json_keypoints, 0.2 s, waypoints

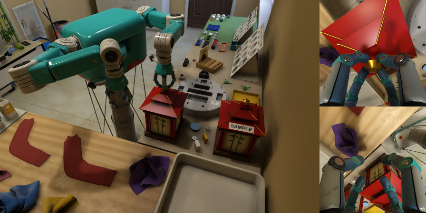R 432 -309 336, 1 0 -100, -32 95 -1, 42, tips 0 -28 123, 28 0 123, 0 27 123, -27 0 123. L 471 -75 295, 0 0 -100, -55 83 0, 22, tips 0 17 123, 17 0 123, 0 -18 123, -19 0 123. Base. Camera 967 -697 872, -49 57 -66, 78 63 -2
{"right": {"points": [431.0, -308.3, 455.8, 441.6, -337.8, 336.0, 421.6, -279.6, 335.7], "thumb": [0.0, -27.8, 123.4], "index": [27.7, 0.0, 123.1], "middle": [0.0, 27.2, 123.1], "ring": [-27.3, 0.0, 123.3]}, "left": {"points": [471.3, -75.0, 415.1, 459.4, -57.3, 295.1, 482.8, -92.6, 295.0], "thumb": [0.0, 17.3, 123.1], "index": [16.9, 0.0, 122.8], "middle": [0.0, -18.3, 123.1], "ring": [-18.9, 0.0, 122.8]}, "base": [0.0, 0.0, 0.000]}

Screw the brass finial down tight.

{"right": {"points": [430.7, -308.1, 455.9, 441.3, -337.8, 336.1, 421.3, -279.5, 335.7], "thumb": [0.0, -27.3, 122.7], "index": [28.0, 0.0, 123.2], "middle": [0.0, 27.5, 123.2], "ring": [-27.6, 0.0, 123.4]}, "left": {"points": [471.6, -74.9, 415.9, 463.8, -63.5, 296.0, 478.9, -86.1, 295.9], "thumb": [0.0, 11.3, 120.6], "index": [8.9, 1.5, 119.3], "middle": [0.5, -10.3, 120.1], "ring": [-11.4, 1.5, 119.8]}, "base": [-0.2, 0.0, 0.001]}
